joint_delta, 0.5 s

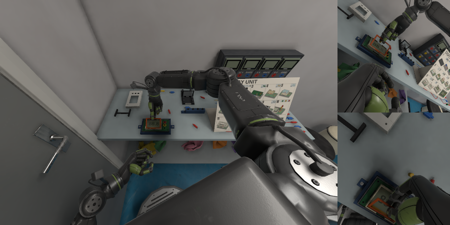R joints 84 27 -100 71 97 -78 68, 499 -120 72, -63 33 -70, 63 -30 -71, 0, tips 14 39 124, 23 52 125, 6 52 125, -10 41 59, -21 40 53. L joints -18 19 -25 132 57 -49 48, 258 -45 116, -27 -94 -19, -94 22 25, 10, tips 17 -29 106, 18 -65 108, 6 -43 74, -10 -40 66, -21 -39 60. Torso joints 431. Base. Head -25 49. Camera 93 -33 597, 59 -27 -76, -42 -91 0

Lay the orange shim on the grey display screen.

R500500500501500500500508t500494500i500505500m500506500r500500500l500500500 L500500500500500500500501t500500500i500500500m500500500r500500500l500500500 E501500
